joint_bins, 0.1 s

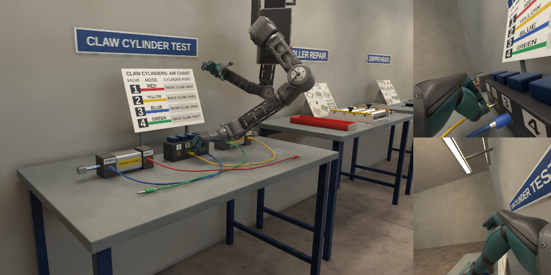R joints -1 15 -34 126 80 -49 -12, 299 118 395, -34 85 -41, 60 53 60, 96, tips 15 -12 123, 21 106 124, 4 106 125, -13 107 122. L joints -47 28 5 99 96 32 -27, 303 502 50, 62 8 -78, -51 -72 -48, 0, tips 18 -39 123, 17 -52 124, 7 -45 63, -10 -43 55. Torso joints 538. Base. Camera -112 1824 413, 25 -94 -21, -97 -26 1

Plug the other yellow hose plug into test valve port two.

128 128 128 128 128 128 128 255 128 128 128 128 128 128 128 128 128 128 128 128 127 128 128 128 127 128 129 0 127 135 132 127 120 133 128 128 130 128 129 130 128 128 128 128
